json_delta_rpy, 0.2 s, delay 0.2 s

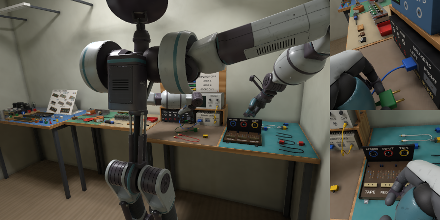R 415 -412 1046, -16 57 -81, 94 -17 -31, 10, tips 24 37 133, 26 80 135, 9 54 93. L 709 36 890, 29 -1 -96, 3 -100 2, 14, tips 25 -34 134, 26 -80 136, 9 -56 78. Base. Camera -735 -451 1383, 88 41 -24, 41 -91 -6

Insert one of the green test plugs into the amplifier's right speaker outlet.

{"left": {"position": {"x": 0.7, "y": 0.2, "z": 0.2}, "rotation": {"roll": -0.1, "pitch": 0.2, "yaw": 0.5}, "grip": 0.00, "thumb": {"thumb_x": -1.0, "thumb_y": 0.4, "thumb_z": -0.7}}}
